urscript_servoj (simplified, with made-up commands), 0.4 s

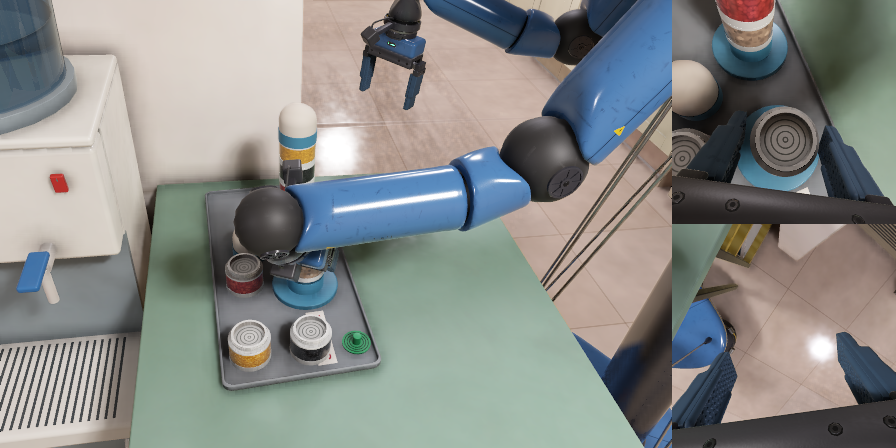R joints -13 16 94 2 -105 117, 535 -105 108, 7 5 -100, 97 -24 6, 94. L joints 35 26 62 35 -107 65, 511 365 65, 6 -64 -77, -100 -9 0, 68. Torso joints 730. Base. Camera 285 931 625, 24 -74 -63, -93 -35 6
right: servoj([-0.2254, 0.2870, 1.6324, 0.0288, -1.8366, 2.0500])
right: rq_move(0)
left: servoj([0.6077, 0.4565, 1.0798, 0.6193, -1.8641, 1.1391])
left: rq_move(71)
set_torso([0.730])
set_base([0.000, 0.000, 0.0000])

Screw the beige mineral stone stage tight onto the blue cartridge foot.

left: servoj([0.4688, 0.3453, 1.3729, 0.2959, -1.8265, 1.2547])
set_base([0.000, 0.000, -0.0002])
